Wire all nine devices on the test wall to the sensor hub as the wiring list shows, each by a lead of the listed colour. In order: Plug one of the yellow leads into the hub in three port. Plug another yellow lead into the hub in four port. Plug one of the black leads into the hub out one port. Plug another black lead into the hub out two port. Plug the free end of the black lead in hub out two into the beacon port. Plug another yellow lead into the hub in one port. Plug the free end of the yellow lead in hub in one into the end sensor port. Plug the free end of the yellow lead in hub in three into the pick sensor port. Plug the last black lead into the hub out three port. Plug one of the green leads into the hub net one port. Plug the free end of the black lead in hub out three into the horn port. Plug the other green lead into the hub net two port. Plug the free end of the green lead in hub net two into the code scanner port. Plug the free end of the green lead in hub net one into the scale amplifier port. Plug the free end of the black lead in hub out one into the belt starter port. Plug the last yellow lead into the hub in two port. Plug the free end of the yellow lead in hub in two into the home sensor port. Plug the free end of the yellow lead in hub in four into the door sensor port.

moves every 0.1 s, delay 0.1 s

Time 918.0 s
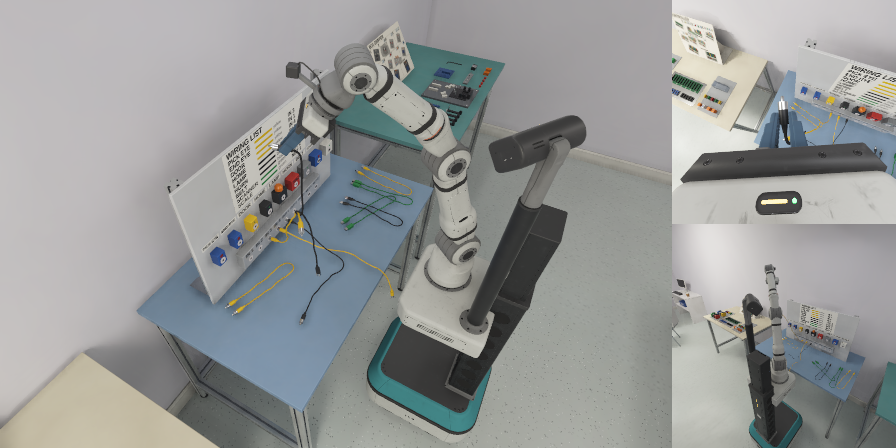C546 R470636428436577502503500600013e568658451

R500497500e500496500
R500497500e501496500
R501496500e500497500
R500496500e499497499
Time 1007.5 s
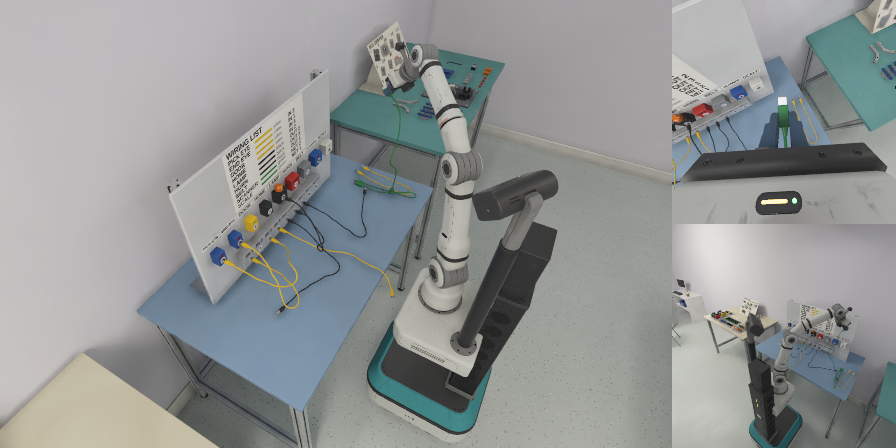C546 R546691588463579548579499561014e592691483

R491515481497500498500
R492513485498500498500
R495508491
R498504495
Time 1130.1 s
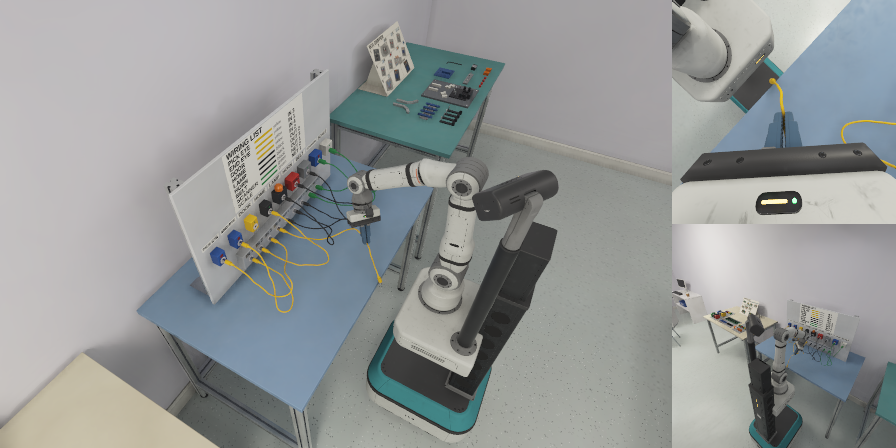C546 R526783491512593464405500470004e592689468

R486477505500520500500
R486484503500520500500
R485490503500520500500
R486494502500520500500
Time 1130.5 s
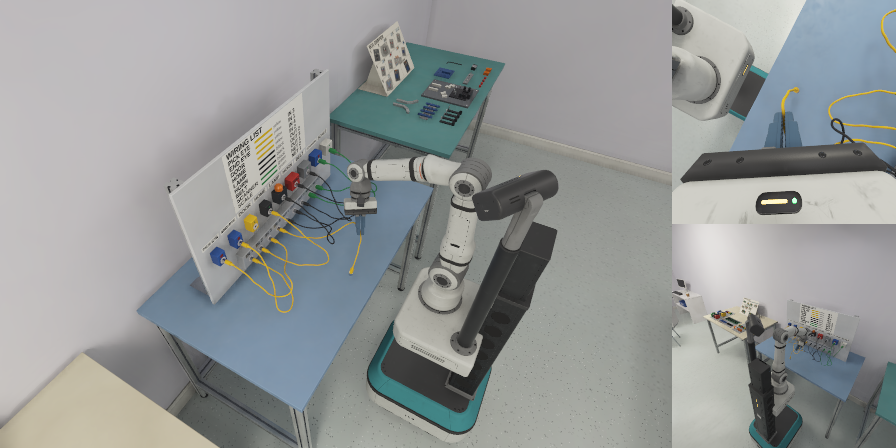C546 R520774493502593463400501497004e594689467

R487497502500520500500
R488500502500520500500
R489506504500520500500
R493513506500520501500
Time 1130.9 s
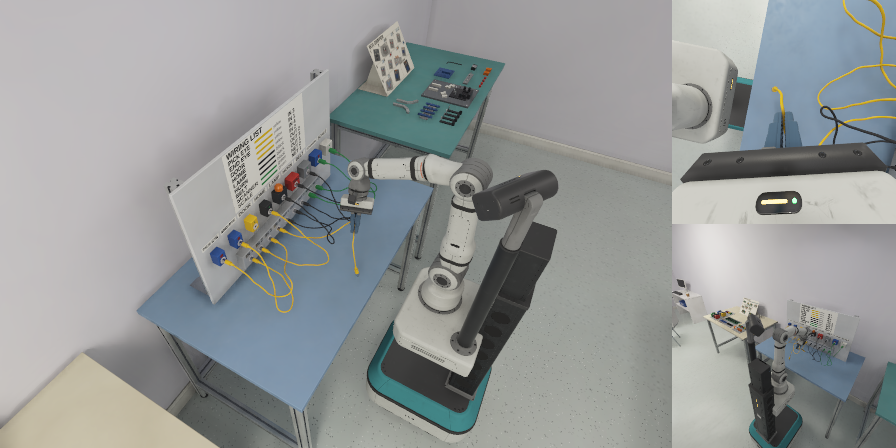C546 R515773493492593464403501525004e594689467

R498522508500517501500
R504530510500513500500
R509535513500509500500
R511537515500506500500
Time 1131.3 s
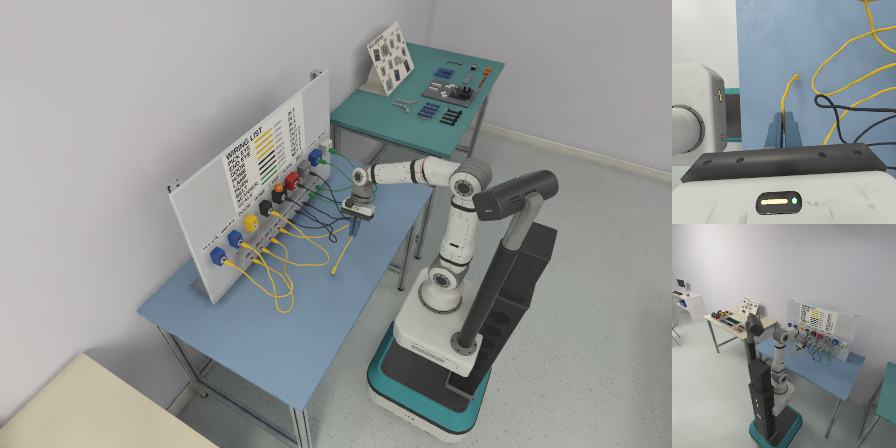C546 R515783497484593466411501545004e594689467

R513536515
R512535516
R513535517
R513535517
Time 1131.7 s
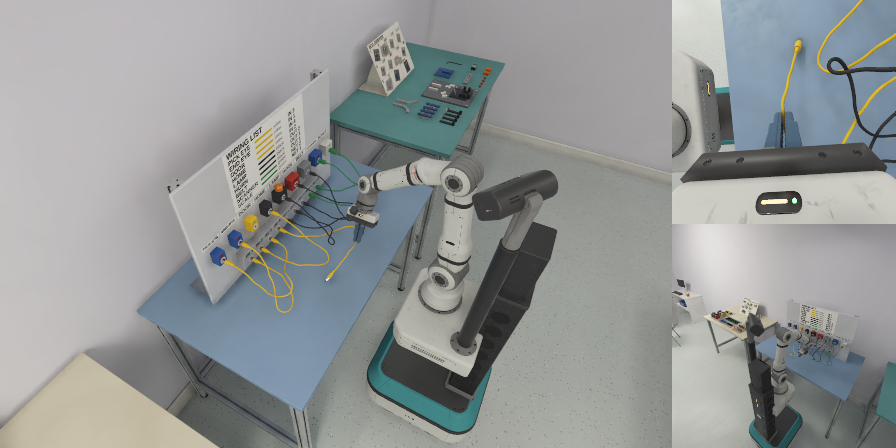C546 R520797503482592466412500548004e589690472

R514535517
R514535517
R513531515
R511526512
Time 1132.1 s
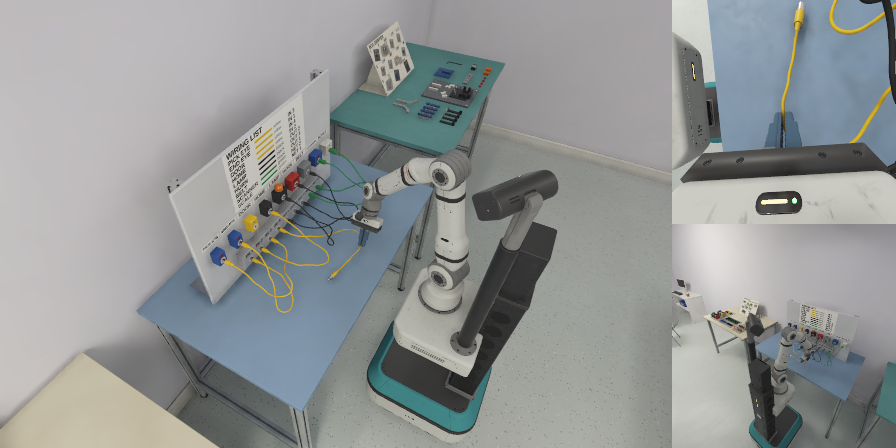C546 R525812510482592466412501548004e582692480

R508518508
R504509505
hold
R500500500
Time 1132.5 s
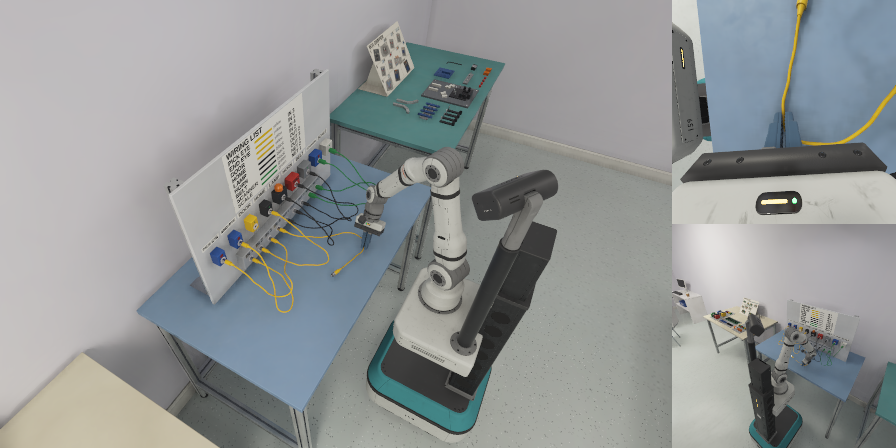C546 R528818513482593467412500548004e579693486

hold
hold
hold
hold
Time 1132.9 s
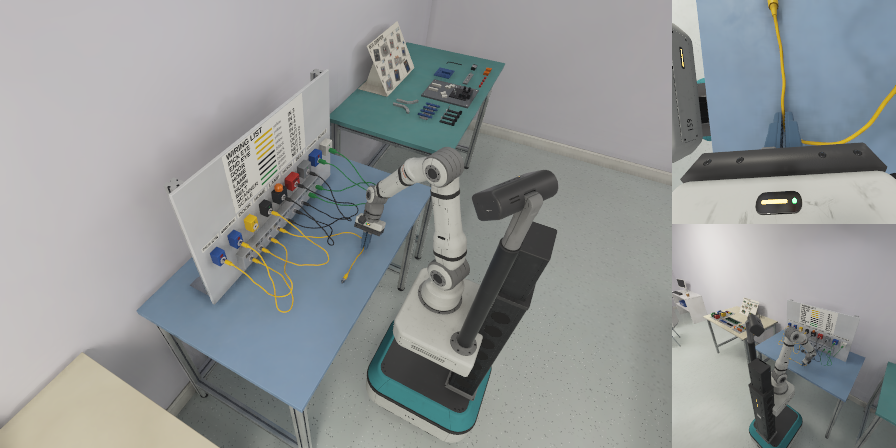C546 R528818513482593467412500548004e579693486

hold
hold
hold
hold
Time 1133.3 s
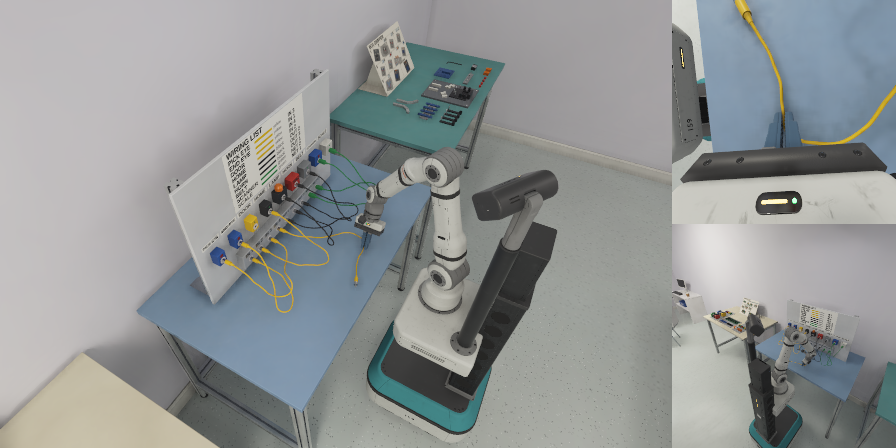C546 R528818513482593467412500548004e579693486

hold
hold
hold
hold
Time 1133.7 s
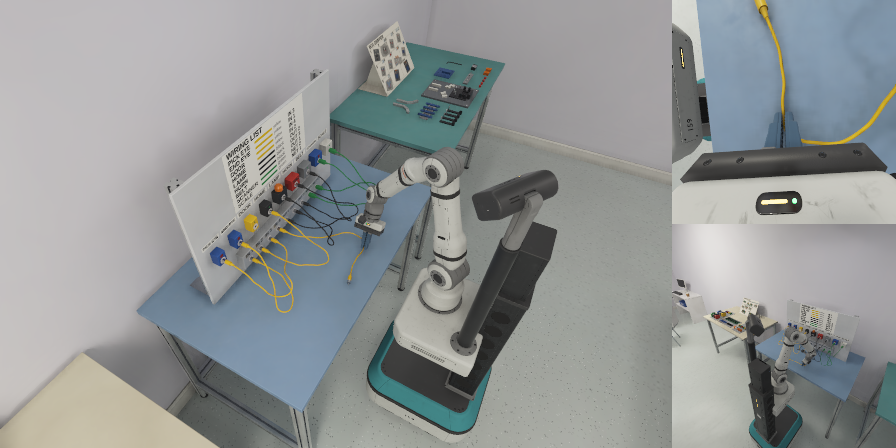C546 R528818513482593467412500548004e579693486

hold
hold
hold
hold
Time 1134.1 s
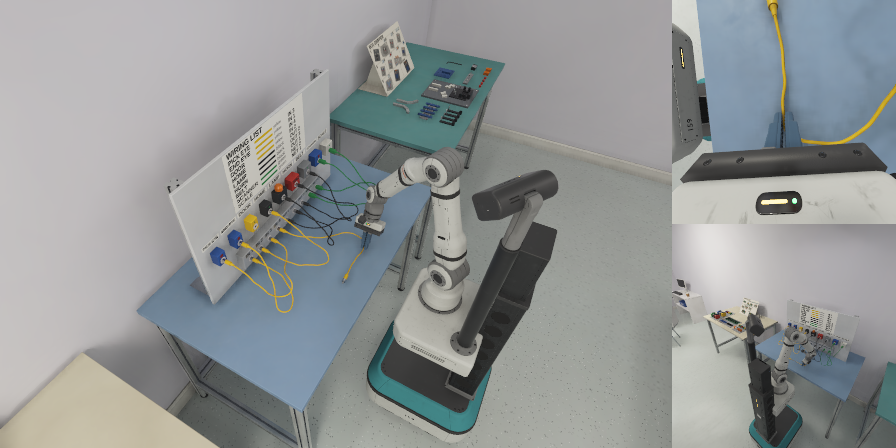C546 R528818513482593467412500548004e579693486

hold
hold
hold
hold
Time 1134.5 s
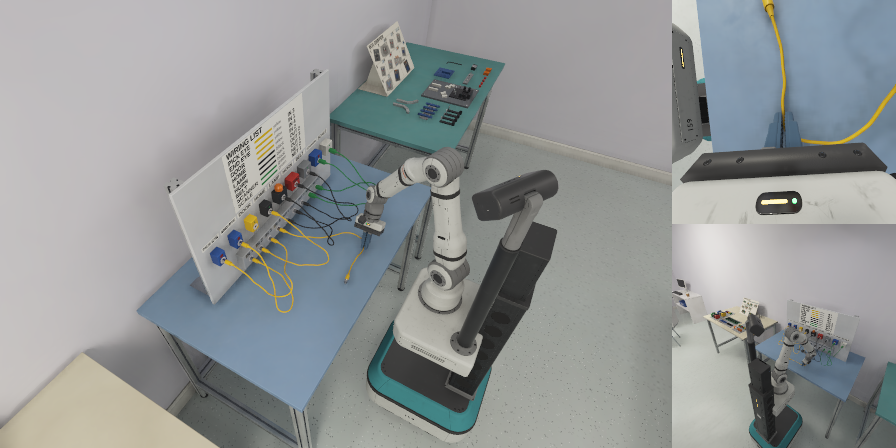C546 R528818513482593467412500548004e579693486

hold
hold
hold
hold
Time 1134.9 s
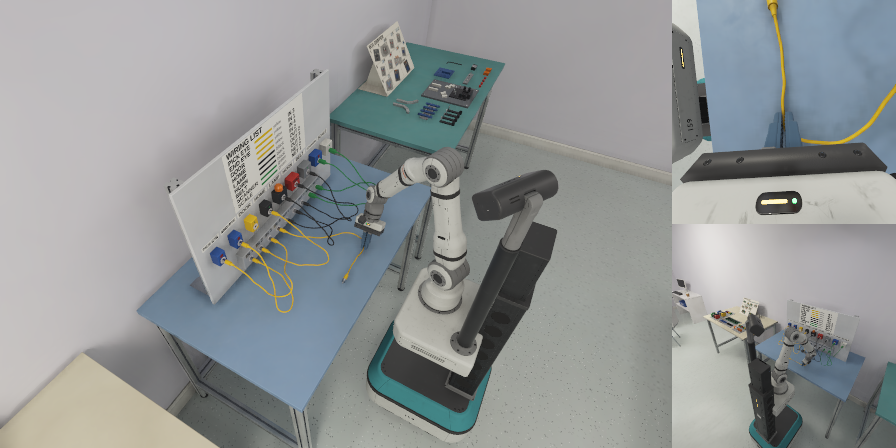C546 R528818513482593467412500548004e579693486

R500500500500501500524
hold
hold
hold
